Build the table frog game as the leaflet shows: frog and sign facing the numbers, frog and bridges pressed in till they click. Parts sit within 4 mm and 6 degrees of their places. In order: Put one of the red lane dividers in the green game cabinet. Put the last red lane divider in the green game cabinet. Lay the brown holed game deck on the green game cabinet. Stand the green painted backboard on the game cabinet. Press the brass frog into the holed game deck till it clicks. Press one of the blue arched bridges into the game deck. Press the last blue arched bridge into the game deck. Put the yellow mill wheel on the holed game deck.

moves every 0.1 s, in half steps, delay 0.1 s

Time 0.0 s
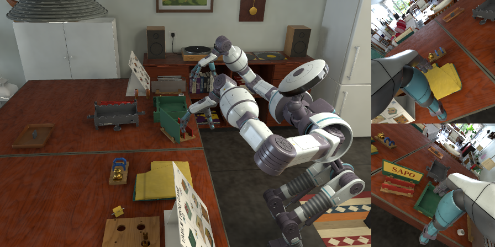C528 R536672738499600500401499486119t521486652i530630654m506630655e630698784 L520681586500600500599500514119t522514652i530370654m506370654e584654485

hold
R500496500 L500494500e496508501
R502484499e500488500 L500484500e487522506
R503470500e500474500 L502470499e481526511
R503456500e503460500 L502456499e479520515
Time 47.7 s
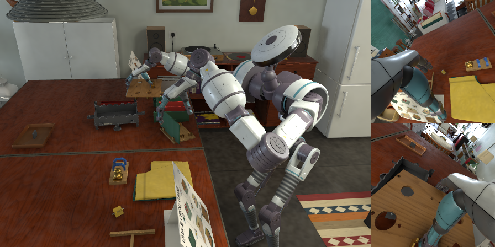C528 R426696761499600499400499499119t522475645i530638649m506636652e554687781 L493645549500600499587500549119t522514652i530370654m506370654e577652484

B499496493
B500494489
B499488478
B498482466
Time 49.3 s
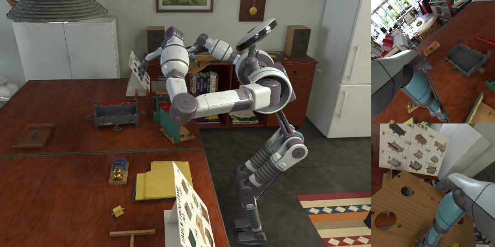C528 R509696890500600500413500549119t522475645i530638649m506636651e632687844 L460645673500600499600500498119t522514652i530370654m506370654e501652576

B498477457
B498483467
B499488478
B499494488
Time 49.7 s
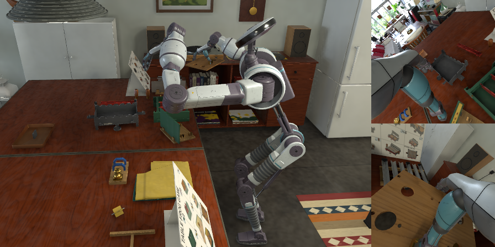C528 R541696915499600500420500561119t522475645i530638649m506636651e655687852 L463645707500600499599500485119t522514652i530370654m506370654e491652604

hold
hold
hold
hold
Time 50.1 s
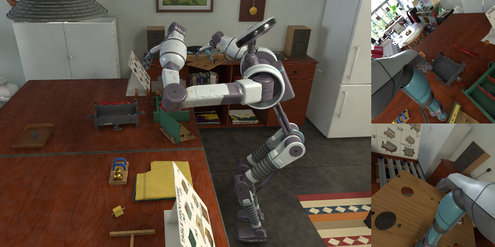C528 R544696916500600500421500562119t522475645i530638649m506636651e659686853 L463645709500600499599500484119t522514652i530370654m506370654e490652608

hold
hold
hold
hold
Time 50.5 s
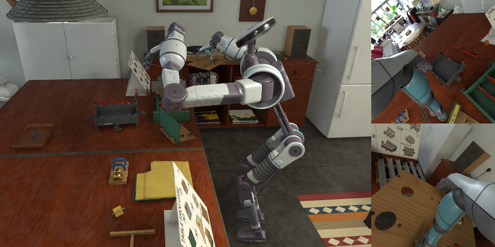C528 R544696916500600500421500562119t522475645i530638649m506636651e659686853 L464645709500600499599500484119t522514652i530370654m506370654e489652608

R497496497
R491490489500498500500
R479486479500496500500
R459486461499494498500
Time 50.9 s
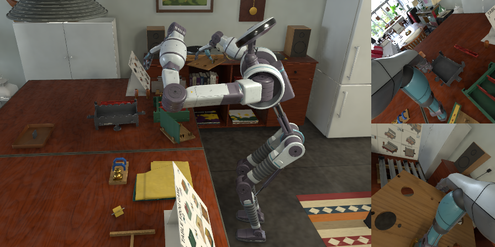C528 R543695915500600500421499561119t522475645i530638649m506636651e659686853 L463645709500600500599500484119t522514652i530370654m506370654e489652608

R442490444499490498500
R425496428498488501500
R414502418498486501500
R409506412498484501500
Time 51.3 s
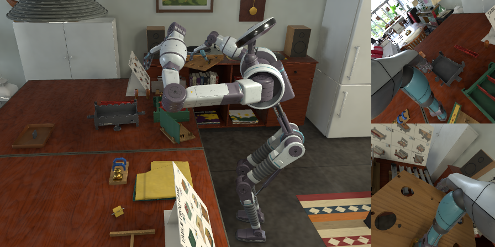C528 R530694903500600500417500555119t522475645i530638649m506636651e655682856 L463645709500600499599500484119t522514652i530370654m506370654e489652608

R406506412498484501500e464440523
R406508409496484501500e461434523
R408510408496484501500e456424522
R409510407497484503500
